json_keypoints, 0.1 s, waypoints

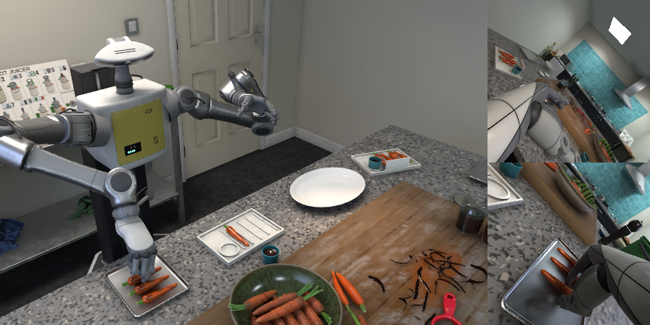R 668 -379 22, -3 -21 -98, 100 -10 -1, 11, tips 15 31 134, 17 70 135, 7 47 80, -11 43 71. L 520 213 236, 63 -77 -8, -77 -64 5, 104, tips 9 10 133, 25 -112 135, 6 -113 135, -11 -113 131. Base. Camera 1385 -763 777, -60 63 -49, 72 69 1
{"right": {"points": [671.0, -354.0, 139.6, 652.6, -377.6, 22.4, 683.4, -380.5, 22.2], "thumb": [15.4, 31.5, 134.0], "index": [16.8, 70.0, 135.1], "middle": [6.6, 47.1, 80.3], "ring": [-11.1, 43.1, 71.0]}, "left": {"points": [443.8, 305.9, 245.5, 472.2, 174.0, 239.2, 567.3, 252.9, 233.0], "thumb": [8.8, 9.9, 133.1], "index": [24.9, -112.5, 134.8], "middle": [6.5, -112.5, 135.3], "ring": [-11.4, -113.3, 131.3]}, "base": [0.0, 0.0, 0.000]}

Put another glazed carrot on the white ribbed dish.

{"right": {"points": [671.1, -354.5, 139.3, 655.5, -378.1, 22.0, 680.5, -380.7, 21.9], "thumb": [16.4, 35.5, 134.0], "index": [16.8, 67.0, 135.1], "middle": [7.1, 47.3, 78.8], "ring": [-11.1, 43.6, 70.8]}, "left": {"points": [444.6, 306.4, 246.4, 471.7, 174.3, 239.5, 567.5, 252.2, 232.9]}, "base": [-0.5, 0.1, 0.000]}
